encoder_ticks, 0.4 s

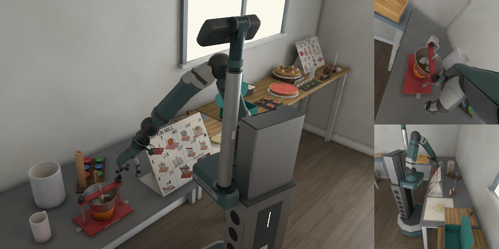R joints -68 13 125 10 0, 222 447 152, -3 -8 -100, 37 93 -8, 31, tips 15 15 124, 14 77 125, 6 44 74. Torso joints 569. Base. Camera -879 866 1039, 74 -47 -48, -52 -85 2
1271,2197,3465,2164,2049,31,15,15,124,14,77,125,6,44,74,569,0,0,2048

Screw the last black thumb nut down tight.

1240,2218,3438,2170,2051,30,15,14,124,16,77,125,6,44,74,569,0,0,2048
